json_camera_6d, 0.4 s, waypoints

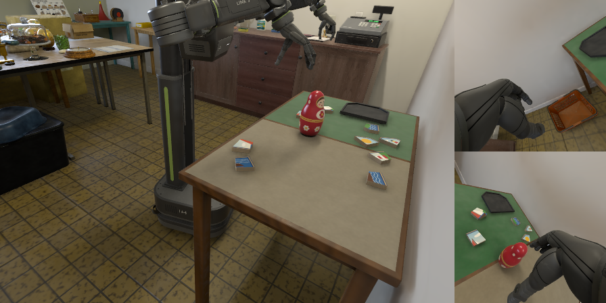R 208 -274 822, -5 86 51, 99 13 -11, 81, tips 13 -11 103, 18 86 105, 3 89 106, -11 90 102, -24 88 86. L 507 -585 1353, -5 86 51, -96 -19 22, 26, tips 13 -13 105, 12 -66 105, 5 -36 62, -8 -34 55, -18 -33 50. Base. Camera 1205, 5 -86 -51
{"right": {"position": [0.208, -0.274, 0.822], "rotation": [0.162, -0.501, 0.850, 0.985, 0.127, -0.113], "gripper": 0.081, "thumb": [0.013, -0.011, 0.103], "index": [0.018, 0.086, 0.105], "middle": [0.003, 0.089, 0.106], "ring": [-0.011, 0.090, 0.102], "little": [-0.024, 0.088, 0.086]}, "left": {"position": [0.507, -0.585, 1.353], "rotation": [-0.286, 0.474, -0.833, -0.957, -0.185, 0.223], "gripper": 0.026, "thumb": [0.013, -0.013, 0.105], "index": [0.012, -0.066, 0.105], "middle": [0.005, -0.036, 0.062], "ring": [-0.008, -0.034, 0.055], "little": [-0.018, -0.033, 0.050]}, "base": [0.000, 0.000, 0.000]}

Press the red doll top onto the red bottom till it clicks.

{"done": true}
